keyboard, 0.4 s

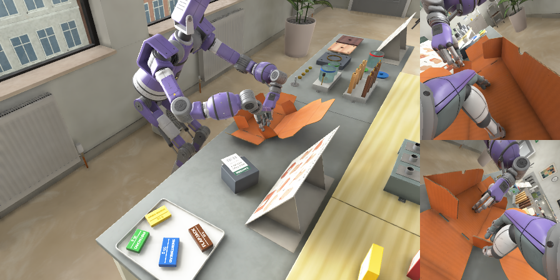R 238 843 1148, 25 95 -18, 57 0 82, 18, tips 15 31 125, 24 63 126, 6 65 125, -10 40 66. L 281 909 1331, 0 100 -3, 46 2 89, 96, tips 16 9 122, 23 -106 124, 6 -106 125, -10 -40 66. Base. Camera 925, -2 62 78, 100 3 0

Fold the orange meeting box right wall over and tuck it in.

R> f5 x17 thumb 0 7 0 index 0 -7 0 middle 0 -6 0 L> f1
